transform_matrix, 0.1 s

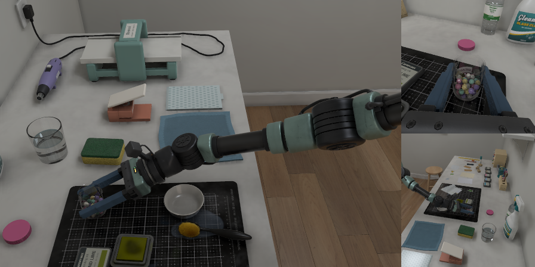R 641 366 40, 47 82 -34, 87 -50 0, 47. Camera 106 581 676, 52 -55 -65, -73 -68 -1
matrix: 0.172 0.866 0.470 0.641 0.290 -0.500 0.816 0.366 0.942 -0.004 -0.337 0.040; gripper: 0.047

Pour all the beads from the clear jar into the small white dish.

matrix: 0.171 0.866 0.471 0.641 0.291 -0.501 0.815 0.366 0.941 -0.003 -0.338 0.040; gripper: 0.044
